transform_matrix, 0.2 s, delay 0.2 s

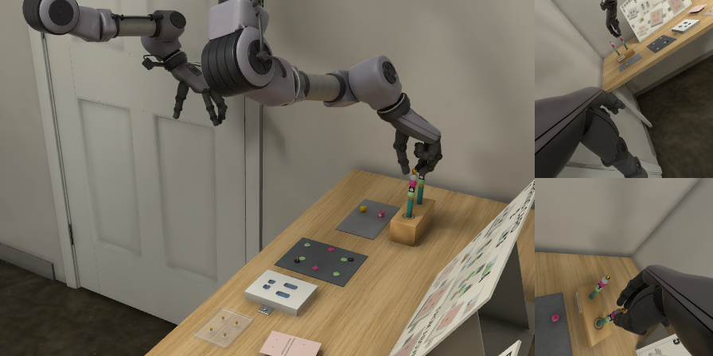R 298 -433 163, -1 -1 -100, 86 -51 -1, 14, tips 15 33 125, 22 60 125, 5 63 126, -12 41 60, -27 39 54. L 160 156 136, 0 -1 -100, -50 86 0, 96, tips 15 12 123, 26 -105 124, 5 -106 125, -16 -106 122, -40 -102 103. Base. Camera -699 -1166 699, 58 70 -42, 77 -64 1
right matrix: 0.506 0.863 -0.012 0.298 0.863 -0.506 -0.006 -0.433 -0.011 -0.007 -1.000 0.163; gripper: 0.014; thumb: 0.015 0.033 0.125; index: 0.022 0.060 0.125; middle: 0.005 0.063 0.126; ring: -0.012 0.041 0.060; little: -0.027 0.039 0.054
left matrix: -0.863 -0.505 -0.002 0.160 -0.505 0.863 -0.005 0.156 0.004 -0.003 -1.000 0.136; gripper: 0.096; thumb: 0.015 0.012 0.123; index: 0.026 -0.105 0.124; middle: 0.005 -0.106 0.125; ring: -0.016 -0.106 0.122; little: -0.040 -0.102 0.103
base: 0.000 0.000 0.000

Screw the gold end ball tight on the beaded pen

right matrix: -0.223 0.975 -0.002 0.297 0.975 0.223 0.002 -0.433 0.002 -0.002 -1.000 0.165; gripper: 0.015; thumb: 0.015 0.032 0.125; index: 0.022 0.061 0.125; middle: 0.005 0.062 0.126; ring: -0.011 0.040 0.066; little: -0.027 0.038 0.059
left matrix: -0.863 -0.505 -0.001 0.160 -0.505 0.863 -0.004 0.156 0.003 -0.003 -1.000 0.136
